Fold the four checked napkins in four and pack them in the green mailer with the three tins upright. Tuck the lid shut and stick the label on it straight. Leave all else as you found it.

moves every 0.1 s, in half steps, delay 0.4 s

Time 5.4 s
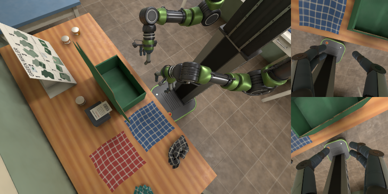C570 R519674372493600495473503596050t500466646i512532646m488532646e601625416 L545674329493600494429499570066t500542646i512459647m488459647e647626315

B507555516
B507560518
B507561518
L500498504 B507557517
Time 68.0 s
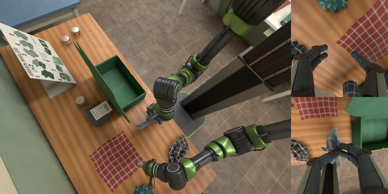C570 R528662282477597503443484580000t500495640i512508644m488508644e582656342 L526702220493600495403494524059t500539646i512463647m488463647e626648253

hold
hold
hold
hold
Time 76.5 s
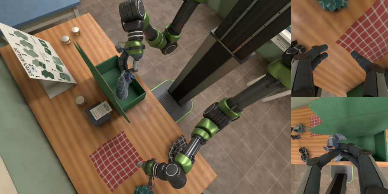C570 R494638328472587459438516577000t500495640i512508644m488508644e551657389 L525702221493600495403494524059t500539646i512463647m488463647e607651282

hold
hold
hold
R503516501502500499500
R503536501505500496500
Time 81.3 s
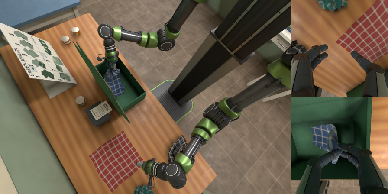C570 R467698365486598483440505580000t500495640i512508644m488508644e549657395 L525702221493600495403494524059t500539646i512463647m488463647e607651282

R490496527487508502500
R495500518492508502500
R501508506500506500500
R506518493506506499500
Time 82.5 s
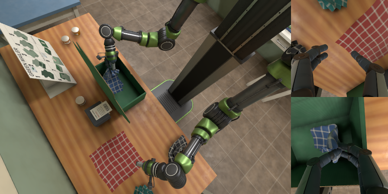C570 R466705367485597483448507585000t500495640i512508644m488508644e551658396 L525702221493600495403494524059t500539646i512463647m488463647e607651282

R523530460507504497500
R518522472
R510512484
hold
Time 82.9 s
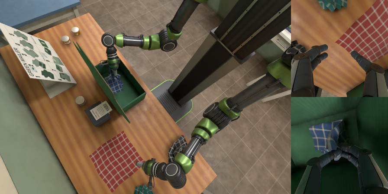C570 R469712361487599489451503587000t500495640i512508645m488508644e554658395 L525702221493600495403494524059t500539646i512463647m488463647e607651282

hold
hold
hold
R506506493
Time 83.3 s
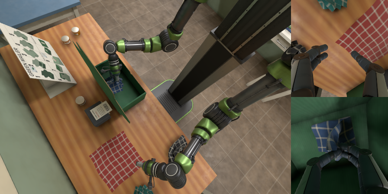C570 R472715356488599492452501588000t500495640i512508645m488508644e554658394 L525702221493600495403494524059t500539646i512463647m488463647e607651282

R508512485
R511520477499502498500
R511524473
R513528467500504500500
R512530465
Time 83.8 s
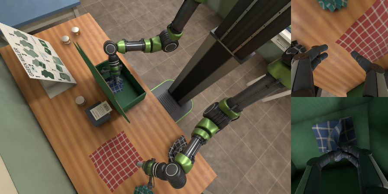C570 R472716355489599492452502588000t500495640i512508645m488508644e555658394 L525702221493600495403494524059t500539646i512463647m488463647e607651282

R515530466500504500500
R514526469
R512522474
R509518478498502501500
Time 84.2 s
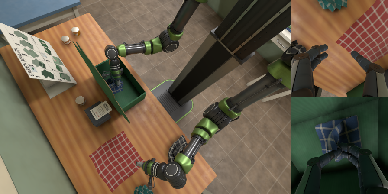C570 R474721350489599492454502589000t500495640i512508645m488508644e555658393 L525702221493600495403494524059t500539646i512463647m488463647e607651282

hold
hold
hold
hold
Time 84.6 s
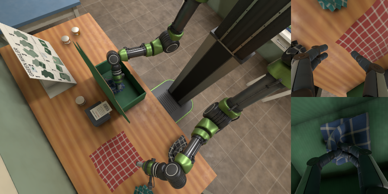C570 R476725345489599492455502589000t500495640i512508645m488508644e555658393 L525702221493600495403494524059t500539646i512463647m488463647e607651282

R502500499t500517491i500483492m500484493
R504500498t500515492i500484492m500485493
R506500495t500510496i500489495m500490496
R506498495t500497502i500500499m500500499
R506498495t500488505i500507502m500507502
R506498495t500486505i500509502m500509502
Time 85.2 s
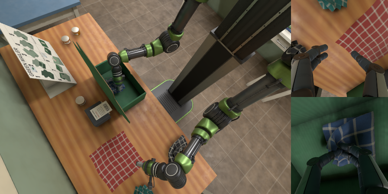C570 R476726344489599492455502589000t500495640i512508645m488508644e555658393 L525702221493600495403494524059t500539646i512463647m488463647e607651282

R506498495t500485503i500511502m500511502
R506498495t500493501i500506501m500506501
R505498496t500495500i500506500m500506500
R505498496t500497500i500504500m500504500
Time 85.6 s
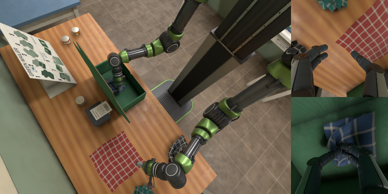C570 R477726343489599492455502589005t500489644i512511645m488511645e556658393 L525702221493600495403494524059t500539646i512463647m488463647e607651282

R505500496t500495500i500505500m500505500
R506500495i500504500m500504500
R506500495t500495500i500505500m500505500
R506498495
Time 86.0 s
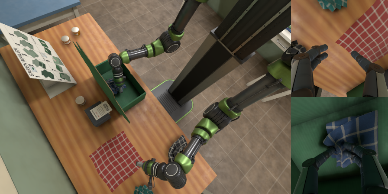C570 R478726342489599492455502589024t500479645i512520647m488520646e556658393 L525702221493600495403494524059t500539646i512463647m488463647e607651282

R506498495t500495500i500506500m500506500
R506498495i500504500
hold
R504496498
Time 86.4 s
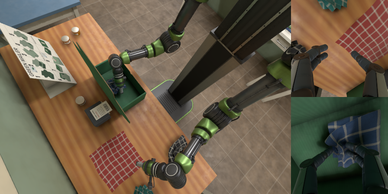C570 R478726341489599492455502589035t500473646i512525647m488525646e557658393 L525702221493600495403494524059t500539646i512463647m488463647e607651282

R504482500500498500500
R506466499499494503500
R511452499
R511448499499492503500
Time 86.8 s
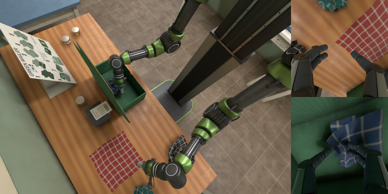C570 R479726340489599492455502589043t500469646i512529647m488530646e557658393 L525702221493600495403494524059t500539646i512463647m488463647e607651282

R513446498499492503500
R510446498499492503500
R510446498499492503500
R509450500499494503500
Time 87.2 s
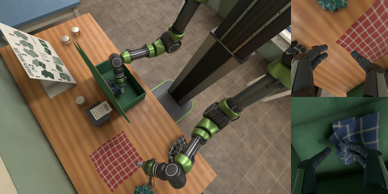C570 R480721340488599491453502588043t500469646i512530647m488530646e559658393 L525702221493600495403494524059t500539646i512463647m488463647e607651282

R507464501
hold
R503492501500498500500
R503498501
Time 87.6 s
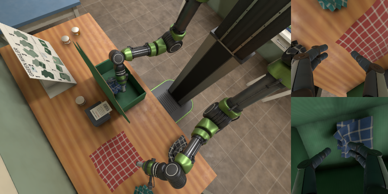C570 R482712339487599490449502586043t500469646i512530647m488530646e560659394 L525702221493600495403494524059t500539646i512463647m488463647e607651282

hold
hold
R495510504501496502500t500503500i500498500m500498500
R490524507499492503500t500506499i500495499m500496500
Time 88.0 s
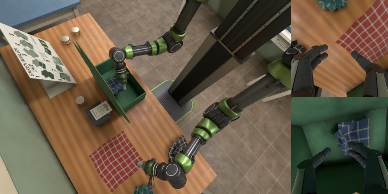C570 R482708339486599490448501585043t500469646i512530647m488530646e560659394 L525702221493600495403494524059t500539646i512463647m488463647e607651282

R483538510500486504500t500503500i500498500m500498500
R479546512500484504500t500507498i500494499m500494499
R477550513501482506500t500501500i500499500m500499500
R479552512501482506500t500505499i500496499m500496499
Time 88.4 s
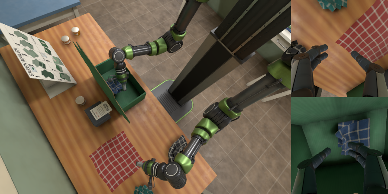C570 R481710340486598490446501584040t500472645i512528647m488529646e560659394 L525702221493600495403494524059t500539646i512463647m488463647e607651282

R483548510500484504500t500499500i500499500m500500501
R488540508500488504500t500504499i500497499m500497499
R494530501t500498501i500501501m500500501
R502524495t500498501
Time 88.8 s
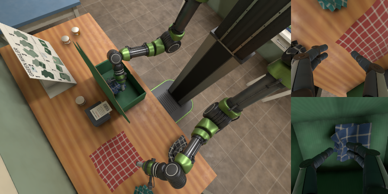C570 R478718341484598488438499578032t500476645i512524646m488525646e556658393 L525702221493600495403494524059t500539646i512463647m488463647e607651282

R505514487
R509506482
R510502475
R512500470499500503500
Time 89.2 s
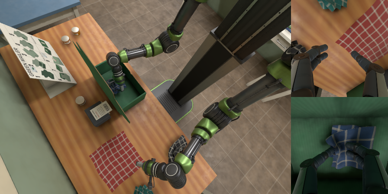C570 R476724342483598487434498575031t500476645i512524646m488524647e554658392 L525702221493600495403494524059t500539646i512463647m488463647e607651282

R512500465497500504500
R513498463495500504500
R513498463495500504500
R515500466495500504500
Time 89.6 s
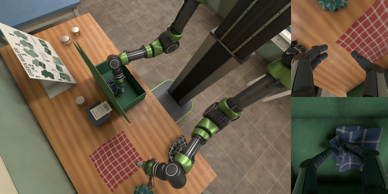C570 R477725338483598488434498575033t500475645i512525647m488525647e554658392 L525702221493600495403494524059t500539646i512463647m488463647e607651282

R515500471495500504500
R515498475495500504500
R516486482495502504500
R516472488493504503500
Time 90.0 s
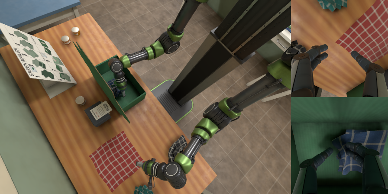C570 R479725332480597486434498575033t500475645i512525647m488525647e555658391 L525702221493600495403494524059t500539646i512463647m488463647e607651282

R519450493492506502500
R521432499491508500500
R525414501491508500500
R527404505491510500500
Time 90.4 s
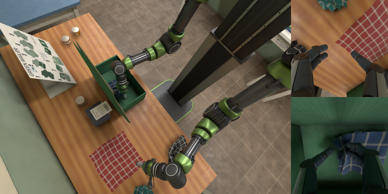C570 R481724328478596483435498576033t500475645i512525647m488525647e558658392 L525702221493600495403494524059t500539646i512463647m488463647e607651282

R527400505491510500500
R525404506491508500500
R522416505491506500500
R518434505494504501500
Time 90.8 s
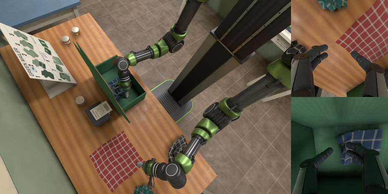C570 R485711328477595480438502579033t500475645i512525647m488525647e563659395 L525702221493600495403494524059t500539646i512463647m488463647e607651282

R511458504496504500500
hold
hold
hold
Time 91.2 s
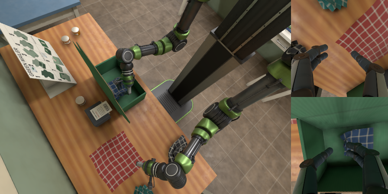C570 R489697328476594476442506581033t500475645i512525647m488525647e567659397 L525702221493600495403494524059t500539646i512463647m488463647e607651282

hold
R500514504505500497500t500499500m500501500
R497530508509498496500t500498500i500501500
R494550510515498490500
R493562512516498488500t500498500i500502500m500501500
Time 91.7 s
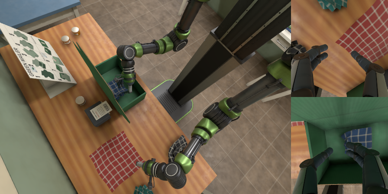C570 R489694328476594475443506582033t500475645i512525647m488525647e568659397 L525702221493600495403494524059t500539646i512463647m488463647e607651282

R491570513520498486500m500501500
R492574515520498486500m500502500
R492574515521498488500
R493570514519498489500t500499500i500501500
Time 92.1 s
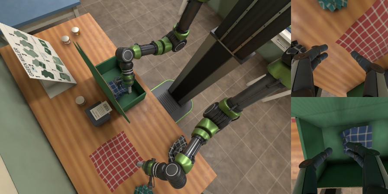C570 R488701330480596482442503581036t500473645i512526647m488525647e565659396 L526702221493600495403494524059t500539646i512463647m488463647e607651282

R494564512515498490500
R496556506510498493500
R498546505
R499538503
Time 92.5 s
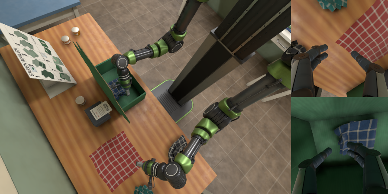C570 R487714332488599493441498581038t500472645i512527647m488527647e559658393 L525702221493600495403494524059t500539646i512463647m488463647e607651282

R501530502
R501526502
R503522501
R501518502
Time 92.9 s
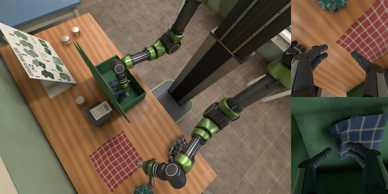C570 R486722333491600497440497580039t500471645i512527647m488527647e556658391 L525702221493600495403494524059t500539646i512463647m488463647e607651282

hold
hold
R503502501m500501500
hold
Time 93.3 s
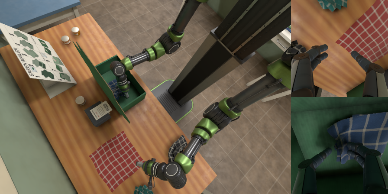C570 R486727333491600497441497580039t500471645i512527647m488527647e556658391 L525702221493600495403494524059t500539646i512463647m488463647e607651282

hold
R501502502t500502500i500498500m500499500
Rt500507498i500494498m500495499
R500502504t500515495i500487496m500488497
R498502505t500518494i500486496m500485496
Rt500522491i500482494m500481494
R500498504t500519492i500483495m500483495
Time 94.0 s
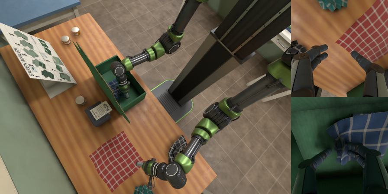C570 R486727333491600497440496580038t500472645i512527647m488527646e556658391 L525702221493600495403494524059t500539646i512463647m488463647e607651282

R500498504t500512496
R500498504t500505500i500493499m500493500
R498498505t500503501i500495499m500496500
Ri500495499
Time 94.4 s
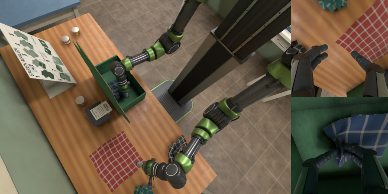C570 R486728334491600497440497580000t500494638i512510642m488510642e556658391 L525702221493600495403494524059t500539646i512463647m488463647e607651282

R498498505t500502500i500495499m500496499
Rt500504500i500493499m500495499
R498500505t500505498i500492497m500493498
Rt500509496i500489495m500490496
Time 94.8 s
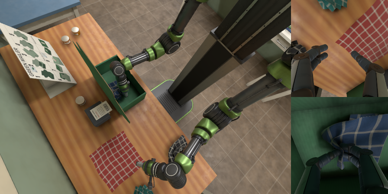C570 R485727334491600497440497580000t500495639i512508643m488508643e555658391 L525702221493600495403494524059t500539646i512463647m488463647e607651282

R498500505t500512494i500487494m500487495
Rt500515492i500484493m500485494
R500498504t500518490i500482491m500483492
R499498503i500482491m500483491
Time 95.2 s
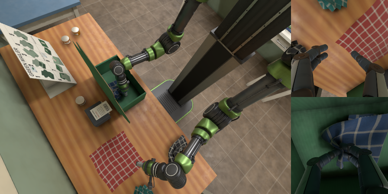C570 R485727335491600497440497580000t500495640i512508644m488508644e555658391 L525702221493600495403494524059t500539646i512463647m488463647e607651282

Rt500519489m500483491
Ri500482491
R501500502
hold
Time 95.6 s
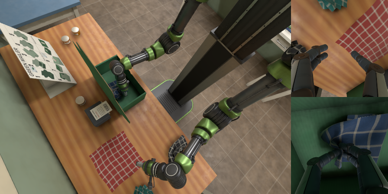C570 R485727335491600497440497580000t500496640i512506644m488506644e555658391 L525702221493600495403494524059t500539646i512463647m488463647e607651282

hold
R495482513498500501500
R490464525496500502500
R482442537494500505500
R478432543492500506500
R476426547490500507500
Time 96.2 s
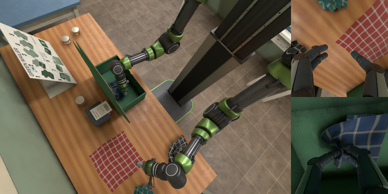C570 R484727336491600497440497580000t500496640i512506644m488506644e555658391 L525702221493600495403494524059t500539646i512463647m488463647e607651282

R473426550489500505500m500482491
R471426556489500505500
R468426559486502504500
R467424562486502504500
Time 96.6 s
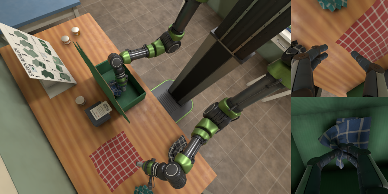C570 R481717342488599493441499580000t500496640i512506644m488506644e557658393 L525702221493600495403494524059t500539646i512463647m488463647e607651282

R465428565484504503500
R465440565484504503500
R466454563486504502500
R467472560487502502500
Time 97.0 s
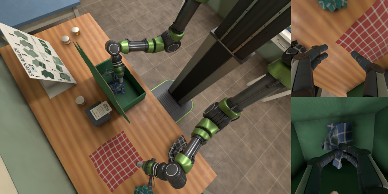C570 R475705351485598485441503581000t500496640i512506644m488506644e557658394 L525702221493600495403494524059t500539646i512463647m488463647e607651282

R467486557489504501500
R468496555490504498500
R469498552491504500500
R475498545493502499500
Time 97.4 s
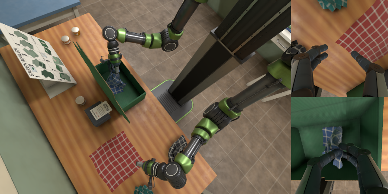C570 R469696362483596477442510581000t500496640i512506644m488506644e554658396 L525702221493600495403494524059t500539646i512463647m488463647e607651282

R480500538496502500500
R489498523
hold
hold
